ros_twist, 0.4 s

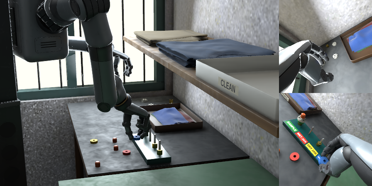R 278 -349 100, 0 0 -100, 100 -1 0, 20, tips 16 27 123, 25 63 125, 6 64 124, -14 43 56. L 532 212 190, 4 -1 -100, -100 8 -4, 35, tips 17 -21 124, 26 -72 125, 6 -73 124, -15 -73 121. Base. Camera -443 -1588 633, 49 83 -26, 86 -51 -1

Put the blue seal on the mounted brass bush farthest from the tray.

right_twist: {linear: {x: 0.086, y: -0.074, z: 0.005}, angular: {x: 0.00, y: 0.00, z: 0.00}}
right_gripper: {position: 0.006}
right_thumb: {thumb_x: 0.000, thumb_y: 0.000, thumb_z: 0.000}
right_index: {index_x: 0.000, index_y: 0.000, index_z: 0.000}
right_middle: {middle_x: 0.000, middle_y: 0.000, middle_z: 0.000}
right_ring: {ring_x: 0.000, ring_y: 0.000, ring_z: 0.000}
left_twist: {linear: {x: 0.000, y: 0.000, z: 0.000}, angular: {x: 0.00, y: 0.00, z: 0.00}}
left_gripper: {position: 0.035}
left_thumb: {thumb_x: 0.000, thumb_y: 0.000, thumb_z: 0.000}
left_index: {index_x: 0.000, index_y: 0.000, index_z: 0.000}
left_middle: {middle_x: 0.000, middle_y: 0.000, middle_z: 0.000}
left_ring: {ring_x: 0.000, ring_y: 0.000, ring_z: 0.000}
cmd_vel: {linear: {x: 0.000, y: 0.000}, angular: {z: 0.000}}
